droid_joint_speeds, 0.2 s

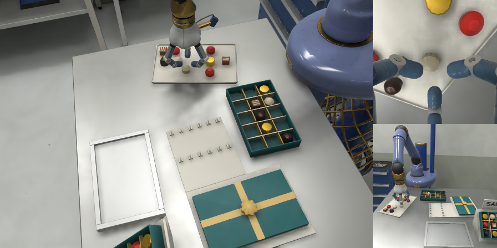R joints 13 37 20 101 -17 44 -65, 533 15 944, 0 0 -100, 17 98 0, 31, tips 0 -23 132, 21 12 133, -20 11 133. Torso joints 595. Camera 581 743 1657, -2 -58 -82, -99 12 -6

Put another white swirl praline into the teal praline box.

[0.04, 0.07, -0.01, -0.10, 0.03, 0.07, -0.05, 0.79, 0.000, 0.000, 0.000, 0.000, 0.000, 0.000, 0.000, 0.000, 0.000, 0.000]
